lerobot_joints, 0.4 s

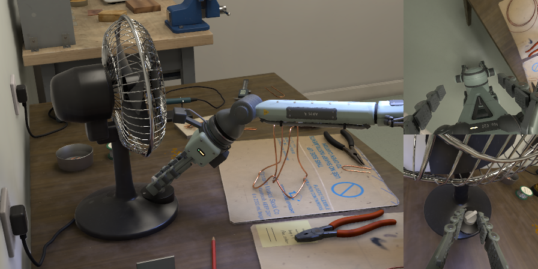R joints 90 15 94 88 99 39 167, 347 -840 810, -5 -74 -67, -100 7 0, 31. L joints 148 17 -105 87 -36 98 -114, 408 0 1100, 0 0 -100, 0 -100 0, 116. Torso joints 236. Camera 1388 -554 1382, -90 -17 -40, -16 99 -5
{"right_j1.pos": 90.3, "right_j2.pos": 14.5, "right_j3.pos": 93.6, "right_j4.pos": 87.5, "right_j5.pos": 98.9, "right_j6.pos": 39.0, "right_j7.pos": 167.1, "right_grip.pos": 26, "left_j1.pos": 148.2, "left_j2.pos": 17.4, "left_j3.pos": -105.5, "left_j4.pos": 87.3, "left_j5.pos": -35.5, "left_j6.pos": 98.2, "left_j7.pos": -113.8, "left_grip.pos": 100, "t1.pos": 236.4}

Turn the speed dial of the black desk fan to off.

{"right_j1.pos": 93.5, "right_j2.pos": 16.8, "right_j3.pos": 94.7, "right_j4.pos": 92.8, "right_j5.pos": 117.9, "right_j6.pos": 44.7, "right_j7.pos": 136.2, "right_grip.pos": 0, "left_j1.pos": 148.4, "left_j2.pos": 17.1, "left_j3.pos": -105.3, "left_j4.pos": 86.4, "left_j5.pos": -35.3, "left_j6.pos": 98.9, "left_j7.pos": -114.1, "left_grip.pos": 100, "t1.pos": 230.9}
